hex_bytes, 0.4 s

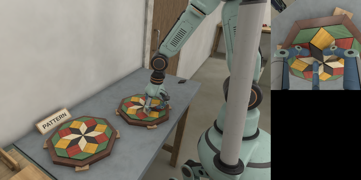R 99 498 702, -5 100 2, -100 -5 2, 39, tips 0 -27 132, 25 14 133, -23 13 133. Base. Camera 525, 2 49 87, 100 -3 0

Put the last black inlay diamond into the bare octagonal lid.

7FE8057AF800800800B6B8008008008008008007F0806800800800800
